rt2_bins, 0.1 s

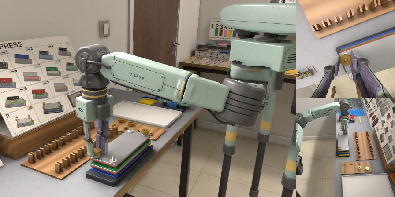R 756 -76 936, 0 0 -100, -99 -16 0, 24. Base. Camera 1034 572 1306, -54 -78 -31, -83 56 3

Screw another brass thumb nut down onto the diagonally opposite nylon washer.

0 128 128 128 128 128 83 216 128 128 128
